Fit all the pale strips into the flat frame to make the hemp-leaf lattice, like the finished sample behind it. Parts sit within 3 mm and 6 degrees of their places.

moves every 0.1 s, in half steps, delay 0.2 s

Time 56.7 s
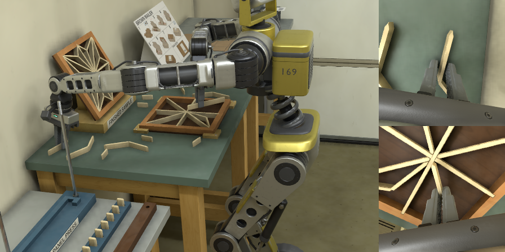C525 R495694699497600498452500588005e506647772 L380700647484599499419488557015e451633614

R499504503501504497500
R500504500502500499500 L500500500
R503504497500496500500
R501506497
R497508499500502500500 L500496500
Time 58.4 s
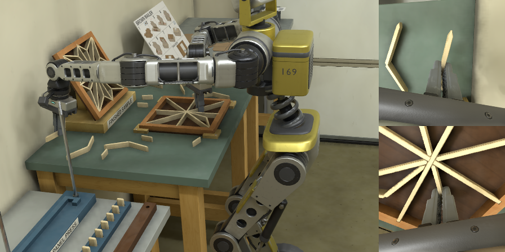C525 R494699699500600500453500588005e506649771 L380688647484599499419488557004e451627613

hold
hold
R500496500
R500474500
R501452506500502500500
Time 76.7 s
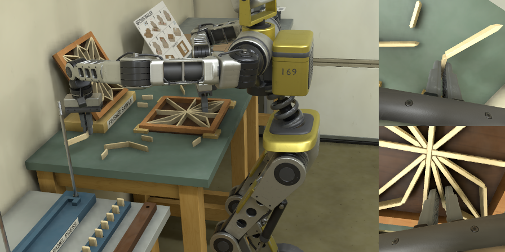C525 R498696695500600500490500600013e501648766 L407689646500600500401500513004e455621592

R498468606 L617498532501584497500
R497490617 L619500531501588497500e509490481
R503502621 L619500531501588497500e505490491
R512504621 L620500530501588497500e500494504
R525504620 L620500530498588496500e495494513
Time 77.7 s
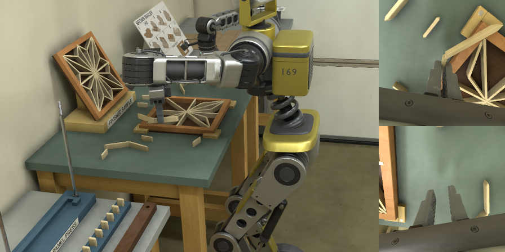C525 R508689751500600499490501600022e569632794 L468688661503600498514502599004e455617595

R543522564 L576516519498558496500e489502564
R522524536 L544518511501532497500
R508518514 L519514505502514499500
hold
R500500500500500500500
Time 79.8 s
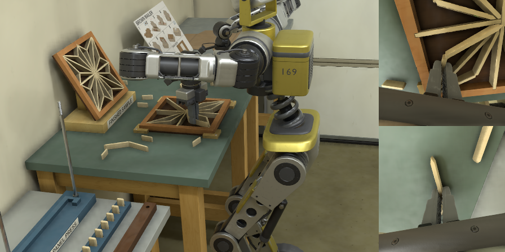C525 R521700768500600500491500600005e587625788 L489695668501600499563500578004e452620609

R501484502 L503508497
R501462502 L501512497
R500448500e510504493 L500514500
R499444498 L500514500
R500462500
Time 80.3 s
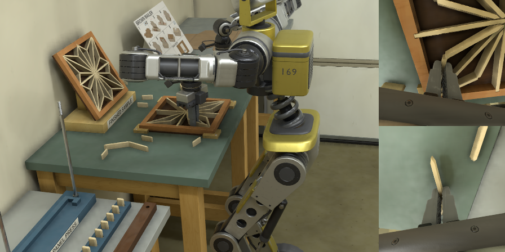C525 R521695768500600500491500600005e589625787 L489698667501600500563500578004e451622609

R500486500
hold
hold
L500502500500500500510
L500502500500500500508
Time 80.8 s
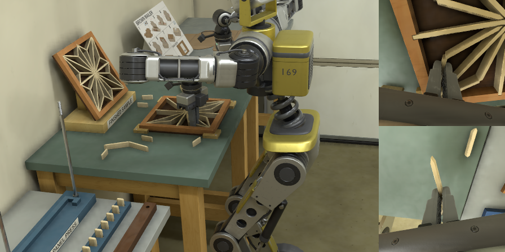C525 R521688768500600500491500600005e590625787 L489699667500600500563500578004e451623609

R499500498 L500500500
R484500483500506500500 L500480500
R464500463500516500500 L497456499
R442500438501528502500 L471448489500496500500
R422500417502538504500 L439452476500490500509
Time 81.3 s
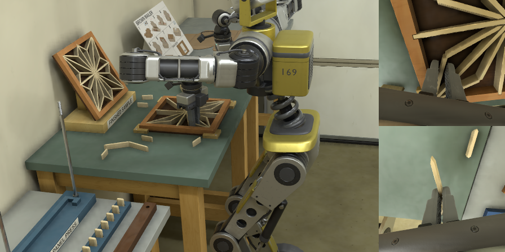C525 R519688766500600500493500600005e588626788 L489697667500600500563500578012e451622609

R412500405501544502500 L414470468500488500500
R412500403501546502500e332540502 L402490467500486500500e519496428
R412500403502544504500e334530481 L399504464500484500500
R412500403502544504500e341526461 L400508461500484500500
R413504407501544502500 L408514464500486500500
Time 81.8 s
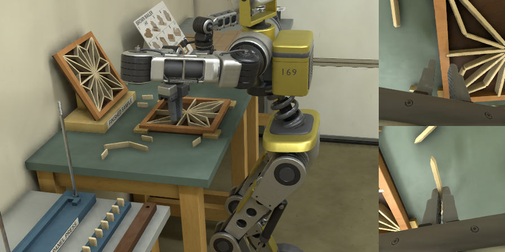C525 R499689745499600501527499596005e551637794 L472688661500600500556500583021e455617593

R421508415501540502500 L419520470498488501500
R443514435501530502500 L445524480499492503500
R465518461501518502500 L474522490
R486514482 L490514498
R496506495
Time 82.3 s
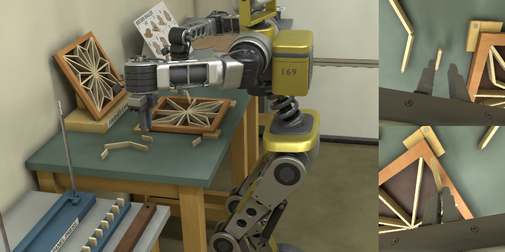C525 R477690722498600504560498580005e516643781 L449692653501600500546500589021e458621583

R500502500498500501500
hold
L500500500
R502504499 L500508500
R502508499 L502516499500498500500
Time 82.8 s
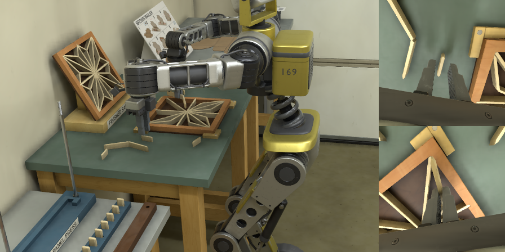C525 R475692720498600504563499578005e514644779 L448694652500600500545500589021e458622583

R502510499 L502522499
R502508499 L502524499
R503504497500502500500 L500520500
R503502492500504500500 L498514501
R502502490 L500508500
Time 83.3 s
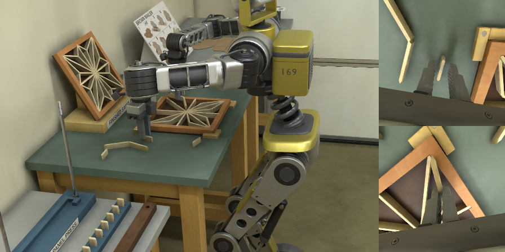C525 R476694719498600504563499578005e514645779 L448699652500600500545500589021e458624583

R500504496497500497500 L500504500500500500478
R499504498495498498500
R497504499497496499500
R499504498497498499500
R503504501497504499500
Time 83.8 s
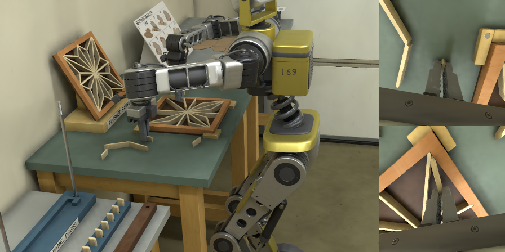C525 R476695718499600502563500577005e514646779 L448700652500600500545500590004e457625584

R503506501
R501508502500500500500
R499510503502498499500 L499482498
R499512503502498499500 L500462500
R498512501 L500448500
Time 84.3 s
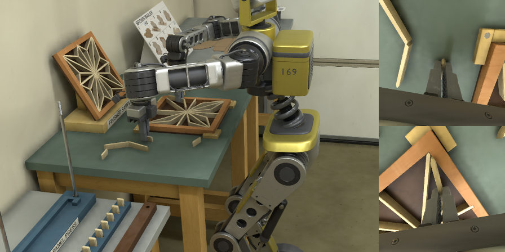C525 R476696718499600500564501577005e515647779 L448700652500600500545500590004e457625584

R500514500 L500444500e507470495
R500510500 L500462500e505476496
L502486499
hold
hold
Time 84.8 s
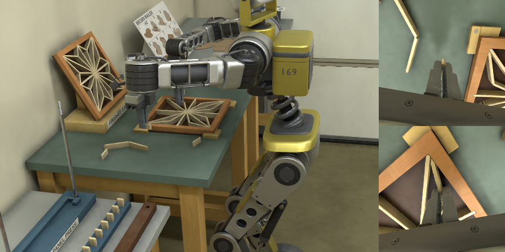C525 R476699718500600500563500577005e515648779 L448688652500600500545500589004e459619582

R500500500
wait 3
R500500500500500500510
R500500500500500500508
hold
hold
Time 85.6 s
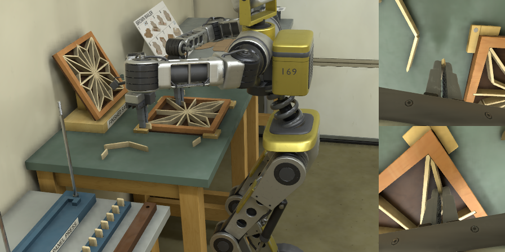C525 R476699718500600501563500577013e515648779 L448688652500600500545500590004e459619582

hold
R500486500 L514500507499494498500
R500462500 L537500519498482496500
R501450522500510500500 L565500535498468496500
R501452556500526500509 L591500547499454494500
R503466586500540500500 L606498556499448492500
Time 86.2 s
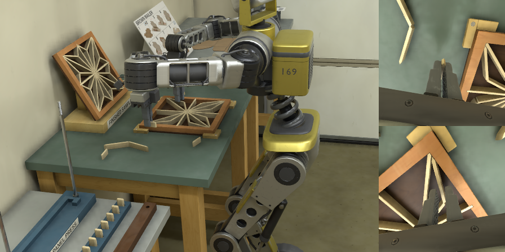C525 R476694719500600501564500577013e514646779 L454688655501600499536500593004e458619584

R502486600500546500500 L611498558499444492500e480488574
R502500604499548498500 L611500558501444493500e485488585
R503508606500550500500 L611500558501444493500e488490586
R504512599500546500500 L608504557502444490500
R503518586500540500500 L600508554503448492500
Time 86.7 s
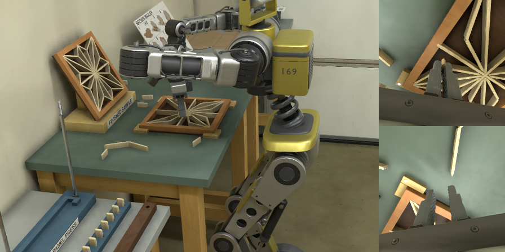C525 R477688744500600500589500546022e530641789 L483688670507600501487500599004e453616602

R501522561500528500500 L575516541502460495500
R499524533500516500500 L544520524501476497500
R501518513 L520516511501488497500
L506508504
hold
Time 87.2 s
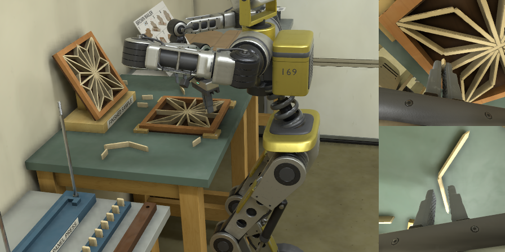C525 R477694761500600499598500519022e542641792 L503692681511599505453501588004e453617624

hold
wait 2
R500508496 L500504500
R500516491 L500508500
R499522494 L500510500
R499524498 L499508498
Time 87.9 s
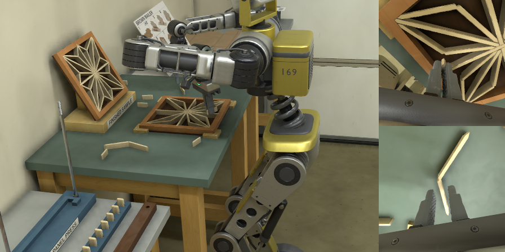C525 R477694760500600500598500520022e542641792 L503693681512599506453501588004e453618625

R500520500 L497504497500502500500
R500514500 L494502496501502502500
R500508500 L494502496497500508500
R500504500501500502478 L497502499492500512500
L498502501492496512500
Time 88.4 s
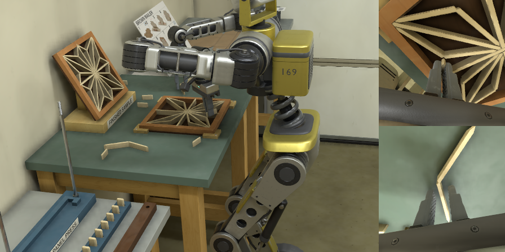C525 R477700760500600500598500520022e542643792 L503694681511599506453500588004e452619624

L498502501495494509500
L500502500498500505500
L502504499498506505500
L502506499
R501496502 L501510502499498503500
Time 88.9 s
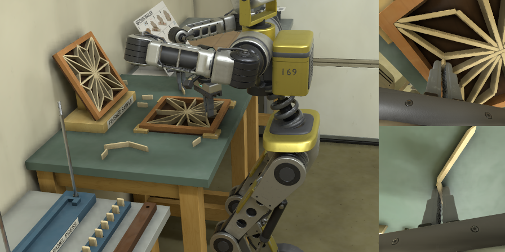C525 R477700760500600500598500520005e542643792 L502695681502600501452500588004e454617630

R500478500 L501512502
R500460500 L503512501
R500448500 L502510499
R500446500 L500510500
R500466500 L500508500
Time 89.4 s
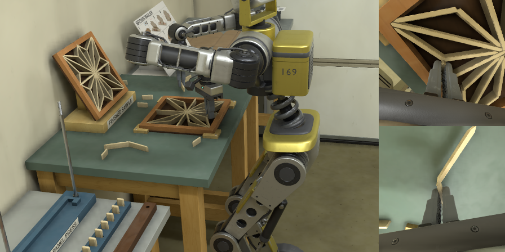C525 R477694760499600500598501520005e542641792 L503698681500600500452500588004e454618633

hold
R500500500
Re497494499
hold
hold
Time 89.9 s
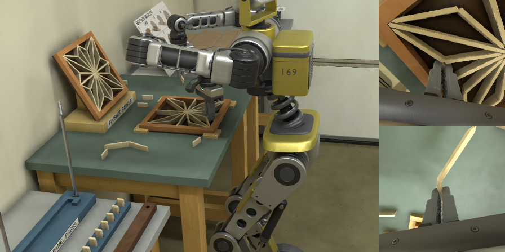C525 R477688760500600500598500520005e542639793 L503699681500600500452500588004e454619633

L500500500500500500510
L500500500500500500508
hold
hold
R498500496 L500496500
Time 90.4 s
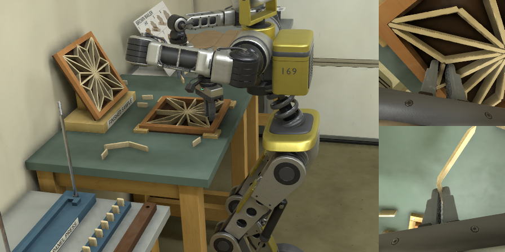C525 R477688760500600500598500520005e542639793 L503699681500600500452500588012e454618634

R497500477500494500500 L500474500
R494500452499484498500 L498452495499498498500
R489498422497472499500 L487448464496490495500
R485500397498464501500 L475458433493480490503
R484500385498460501500 L467476410492472486500
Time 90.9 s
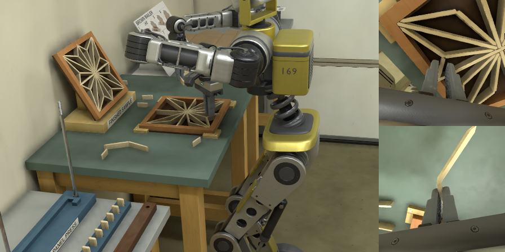C525 R476688752500600499596500528005e538640792 L502692679501600500451501587012e454615631

R483500383497460499500e413508457 L465492400491470484500e502502361
R485500382496460500500 L464502398491470484500e516508353
R486502384496460500500 L465508400493468484500e532520355
R485506393497462499500 L470514408494470485500e541526370
R487510405497468499500 L474520422494476487500e545526393
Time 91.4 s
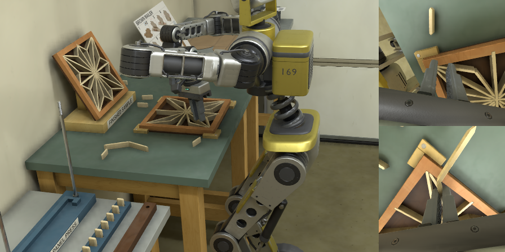C525 R472689718501600497576501565005e512644778 L492688651517598495429516568015e456615590

R491516436497478499500 L482524449497484493500
R496518467498488501500 L491522475498492496500
R499512487 L497514493
hold
hold
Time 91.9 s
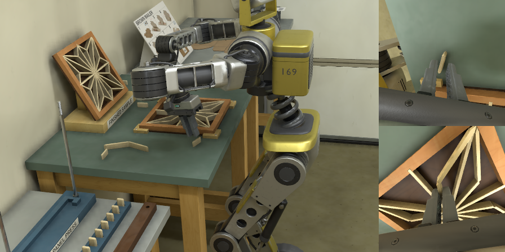C525 R470692702502600496563502577005e502646768 L488693639525597495422523558015e464621573

hold
R500504500 L502508499
R502508499499498498500 L506516499
R502510499 L506522499
R499508503500500500500 L506522499
R497506508501502502500 L504518498
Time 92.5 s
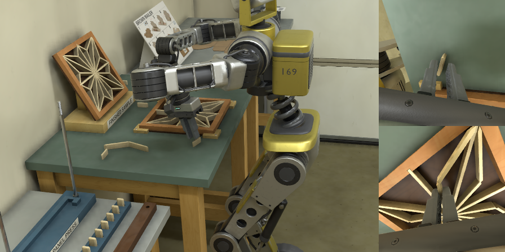C525 R470693702503600496563502578005e502647768 L489695639525597495422523558015e463622573

R496502511 L504512498
R499502507503502501500 L502506499
R500504504505502502500 L500504500500500500484
R502504504505498502500 L500502500
R502502504503496501500
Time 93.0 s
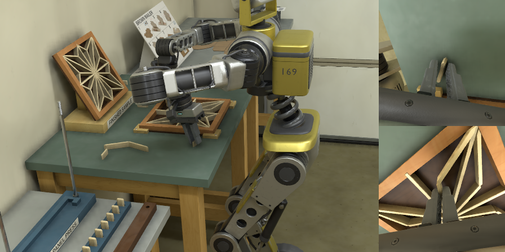C525 R469695703502600497564501577005e503647768 L490699639525597495422523558015e463624574

R499502503503500501500
R496504502503504501500
R497506499
R500508500500500500500 L500496500
R502512499500498500500 L500480500
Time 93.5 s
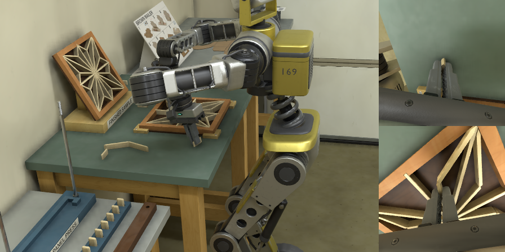C525 R469695703501600499564500577005e502647768 L490700639524597495422523558004e463624574

R501514497 L500460500
R501514497 L500448500
R500512500 L500448500
L500468500
hold
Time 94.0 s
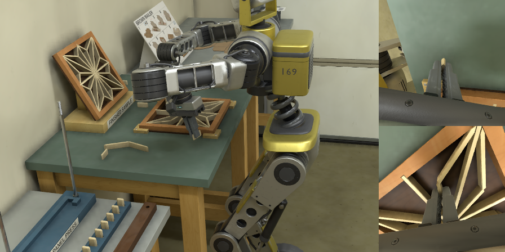C525 R470699703501600499563500578005e502649767 L490691639524597495422522558004e465620572

R500502500
hold
R500502500500500500510
R500502500500500500508
hold
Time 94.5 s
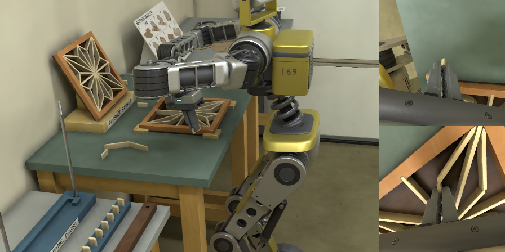C525 R470699703501600500563500577015e502649767 L490688639525597495422523558004e465619572

hold
R500496500 L500498504500502500500
R500472500 L499500522503504501500e486486528
R503448507 L495500544503506503500e473488547
R520446546500494500500 L493500573506510504500e461490574
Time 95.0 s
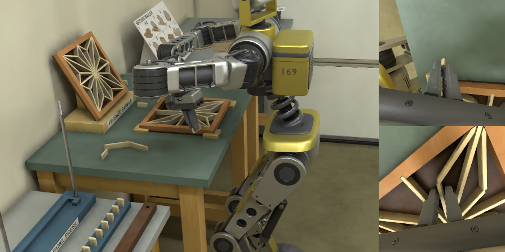C525 R470698703501600500563500577013e502649767 L490688640524597495422523559004e464619572

R541456587500488500509 L493500597510514502500
R551476611500486500500 L492500611510516502500
R554492618500484500500 L493500612511516504500
R557502619500484500500 L492500611512518503500
R557504619500484500500 L492500611512518501500e489504594
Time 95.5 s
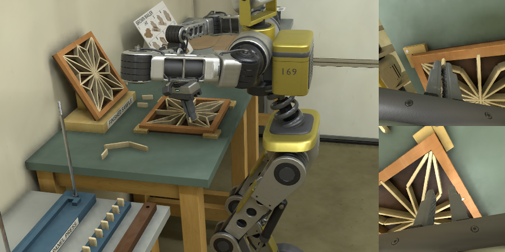C525 R480687726500600500555500584022e521642785 L487688666521598499430515570004e453617600

R557504619501484497500 L490500611512516501500
R555502620502484499500 L491500613512516503500
R555504620502484499500 L492502611512518503500
R557506619500484500500 L491504609512518501500
R554512614500484500500 L492508602512516501500
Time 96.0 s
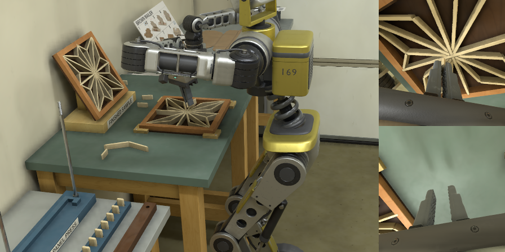C525 R494688755500600500543500590022e551637794 L486688694520598505442507581004e452619622

R548516604502486499500 L492512586510514502500
R533522571502490499500 L493516558507508501500
R517524538 L496518530504504500500
R506516515 L496512511
hold
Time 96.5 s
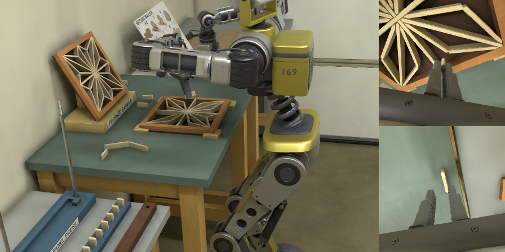C525 R506693781500600500532500595022e577629792 L484692717520597511452500588004e457626642

R500502500500498500500
hold
hold
R499508498 L500504500
R499516498 L500508500
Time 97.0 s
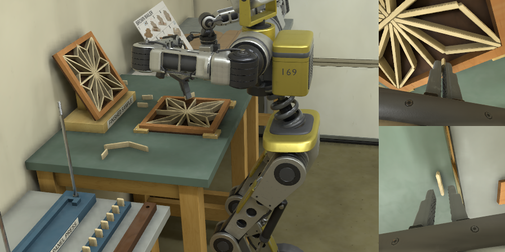C525 R507694782500600500531500595022e577629792 L484692717520597511452500588004e457626642

R500522500500498500500 L500510500500502500500
R500522500 L498508501
R500520500 L495506498500502500500
R500514500 L493502494498502501500
R500506500 L494502496496502506500
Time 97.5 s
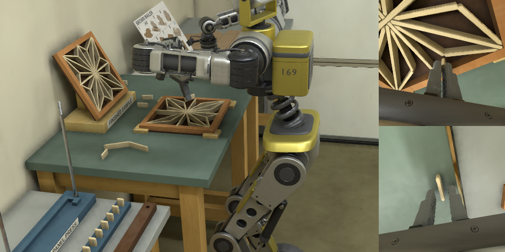C525 R507699782500600500530500595022e576630792 L484694717520597511453500589004e457627642

R500502500500500500478 L497502499494500511500
L500502500493496514500
L499502503495494509500
L500502500496498506500
L501502497498504505500
